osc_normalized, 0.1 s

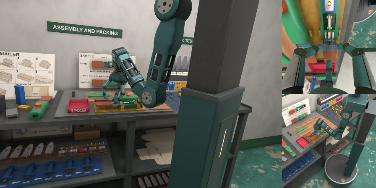R 401 6 79, 9 18 -98, -54 83 10, 53, tips 0 -30 154, 30 17 155, -34 20 152. Base. Camera -313 537 357, 67 -70 -27, -70 -71 8

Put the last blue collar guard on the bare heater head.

[0.001, -0.002, -0.016, 0.003, 0.007, 0.000, 0.49, 0.000, 0.000, 0.000, 0.000, 0.000, 0.000, 0.000, 0.000, 0.000, 0.000, 0.000, 0.000]
